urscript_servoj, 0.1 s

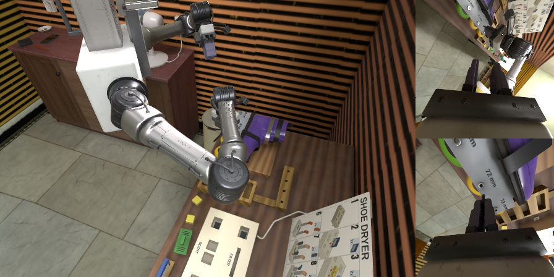R joints 71 54 -77 136 -103 92 45, 372 -192 167, 8 6 -100, 58 -81 0, 5. L joints 79 38 -53 131 98 -74 -83, 368 39 373, 4 -70 -71, 4 -71 70, 24. Torso joints 320. Base. Camera 150 -894 878, 14 68 -72, 97 -23 -3
servoj([1.2477, 0.9350, -1.3393, 2.3792, -1.7926, 1.6125, 0.7857]) # right
rq_move(241) # right
servoj([1.3727, 0.6618, -0.9242, 2.2883, 1.7159, -1.2911, -1.4571]) # left
rq_move(189) # left
set_torso([0.320])
set_base([0.000, 0.000, 0.0000])

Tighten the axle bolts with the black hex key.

servoj([1.2449, 0.9110, -1.3470, 2.3573, -1.8007, 1.6075, 0.7353]) # right
rq_move(255) # right
servoj([1.3726, 0.6613, -0.9242, 2.2887, 1.7154, -1.2904, -1.4562]) # left
set_base([0.000, 0.000, 0.0003])
